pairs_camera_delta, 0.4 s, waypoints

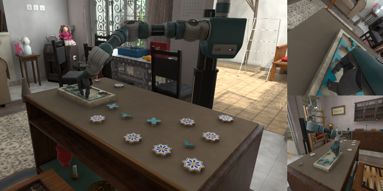R -285 -4 1060, -3 94 34, -74 -24 62, 9, tips 16 29 125, 16 61 127, 6 45 63, -9 42 56, -22 42 51. Base. Camera 1229, 3 -94 -33

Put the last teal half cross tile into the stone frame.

position x=+0 y=-1 z=-2 grip=+8 thumb thumb_x=-1 thumb_y=-4 thumb_z=+0 index index_x=-1 index_y=+6 index_z=-1 middle middle_x=+0 middle_y=-1 middle_z=+5 ring ring_x=-1 ring_y=-1 ring_z=+4 little little_x=+0 little_y=-1 little_z=+2 | base forward=+0 left=+0 turn_left=+0.0
